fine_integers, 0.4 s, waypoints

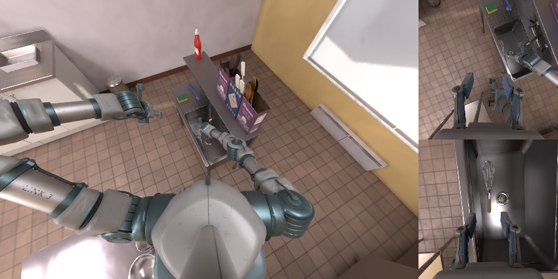R 592 37 805, 33 14 -93, 37 -93 0, 50. L 446 255 1273, 44 1 -90, 0 -100 -1, 59. Base. Head -2 64. Camera 48 2 1825, 43 -2 -90, -3 -100 0
59200,3679,80545,-29651,-5701,-5464,5026,44639,25464,127274,-30497,86,-7023,5938,0,0,0,-330,11217

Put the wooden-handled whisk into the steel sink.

59200,3679,80745,-29673,-5668,-5535,5026,44674,25492,127428,-30469,105,-7063,5940,-8,9,0,-263,11206
